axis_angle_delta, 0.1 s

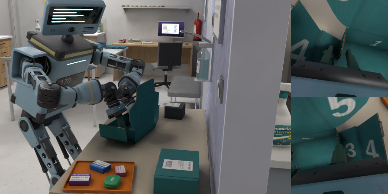R 546 -152 78, 44 0 -90, 0 -100 0, 0. L 552 88 41, 72 0 -70, -1 -100 -1, 40. Base. Camera 1273 -1457 672, -41 87 -28, 91 43 1

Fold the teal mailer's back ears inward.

right position: 0.1 -0.1 -0.7; rotation: -0.20 0.96 -0.19 0.6
left position: 0.7 0.0 -0.5; rotation: 0.39 -0.66 -0.64 0.1
base: 0.0 0.0 0.0
